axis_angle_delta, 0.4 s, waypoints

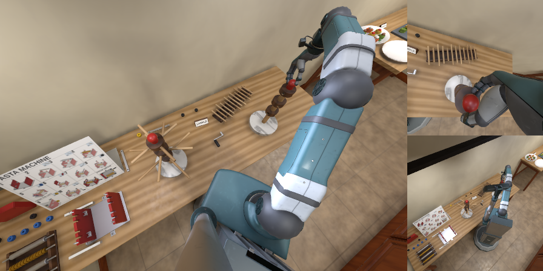R 656 49 1238, -56 -23 -80, 74 31 -60, 50, tips 15 14 125, 24 79 125, 7 79 125. Base. Camera -5 200 1737, 38 19 -90, 45 -89 0

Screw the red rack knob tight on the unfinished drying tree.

position: -0.3 0.1 0.0; rotation: 0.00 0.00 1.00 49.8; gripper: 5.1; thumb: 0.0 0.0 0.0; index: 0.0 0.0 0.0; middle: 0.0 0.0 0.0
base: 0.0 0.0 0.0
